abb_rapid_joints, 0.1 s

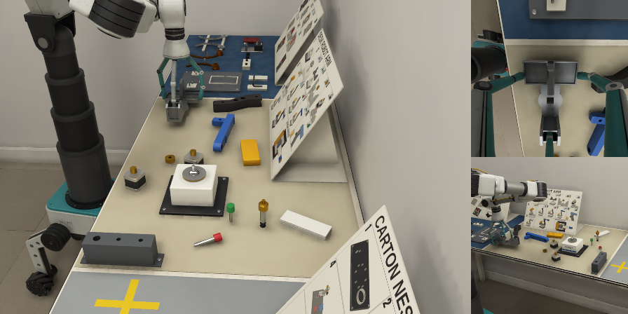R joints 72 19 -109 120 63 -82 128, 376 37 38, 1 -6 -100, 93 -37 3, 134, tips 0 -65 200, 59 36 200, -75 44 198. Torso joints 425. Base. Camera 848 -1228 686, -19 82 -55, 98 21 -1
MoveAbsJ [72.4,19.4,-108.8,119.7,62.6,-81.9,127.5], vmax, fine, tool0;
g_MoveTo 134.2;
Set_thumb [0.0,-65.1,200.1];
Set_index [58.6,36.2,199.6];
Set_middle [-74.8,43.6,197.8];
Set_torso [425.4];
Set_base [0.0,0.0,0.0];

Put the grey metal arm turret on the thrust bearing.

MoveAbsJ [73.2,19.3,-108.4,120.3,63.6,-82.5,127.8], vmax, fine, tool0;
g_MoveTo 119.8;
Set_thumb [0.0,-50.0,200.5];
Set_index [41.7,21.7,200.4];
Set_middle [-65.4,38.0,199.8];
